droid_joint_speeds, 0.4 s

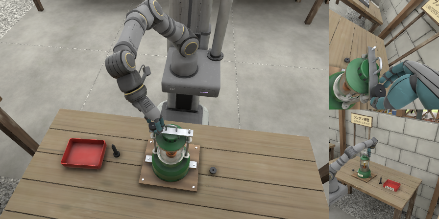R joints 58 39 66 70 -7 68 -55, 548 -58 294, 0 -1 -100, 63 78 -1, 31, tips 12 17 104, 18 61 106, 4 61 105. Torso joints 476. Base. Camera 907 44 868, -59 -11 -80, -15 99 -2

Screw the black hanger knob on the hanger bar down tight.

[-0.92, 0.63, -0.12, -1.54, -0.29, 1.30, -0.96, 0.91, 0.000, 0.015, -0.001, 0.000, -0.011, -0.002, 0.000, -0.005, -0.002, 0.000, 0.000, 0.000, 0.000]
